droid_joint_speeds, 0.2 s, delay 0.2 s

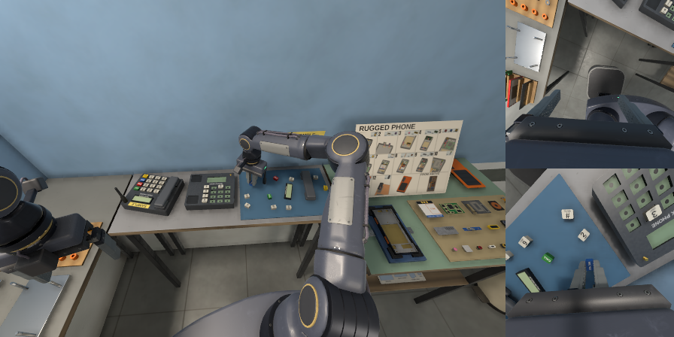R joints 27 59 47 76 -63 74 -98, 571 -224 47, 0 0 -100, 75 66 0, 14. L joints -31 -10 -13 112 -21 85 21, 300 231 290, 0 0 -100, 0 -100 0, 110. Torso joints 539. Base. Camera 48 -29 704, 65 -25 -72, -35 -94 0

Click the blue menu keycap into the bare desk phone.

[-0.50, -0.10, -0.28, 0.15, 0.24, -0.13, 2.17, 1.00, 0.00, 0.00, 0.00, -0.01, 0.00, 0.01, 0.00, 0.00, -0.003, 0.000, 0.000, 0.00]
